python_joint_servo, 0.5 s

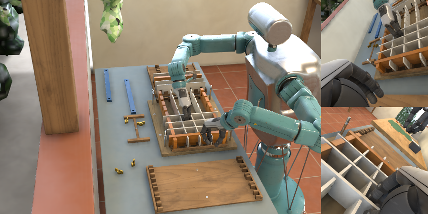R joints 97 22 -86 90 102 -58 -27, 499 32 864, -5 2 -100, -1 100 2, 0, tips 15 38 124, 23 53 125, 7 53 125. L joints 143 84 -116 112 113 -66 -24, 469 348 969, 0 0 -100, -64 77 -1, 16, tips 15 -31 124, 23 -62 126, 6 -62 126. Torso joints 187. Base. Camera 885 1473 1933, -15 -81 -56, -99 17 2
right.servo_j([1.692, 0.376, -1.496, 1.571, 1.789, -1.007, -0.467])
right.gripper.move(0.000)
right.move_thumb(0.015, 0.038, 0.124)
right.move_index(0.023, 0.053, 0.125)
right.move_middle(0.007, 0.053, 0.125)
left.servo_j([2.501, 1.472, -2.032, 1.951, 1.971, -1.153, -0.427])
left.gripper.move(0.016)
left.move_thumb(0.015, -0.031, 0.124)
left.move_index(0.023, -0.062, 0.126)
left.move_middle(0.006, -0.062, 0.126)
torso.move(0.187)
base.move(0.000, 0.000, 0.000)

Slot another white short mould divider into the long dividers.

right.servo_j([1.684, 0.376, -1.499, 1.570, 1.784, -1.000, -0.472])
right.gripper.move(0.004)
right.move_thumb(0.015, 0.036, 0.124)
right.move_index(0.023, 0.056, 0.126)
right.move_middle(0.007, 0.055, 0.125)
left.servo_j([2.500, 1.471, -2.033, 1.951, 1.971, -1.152, -0.428])
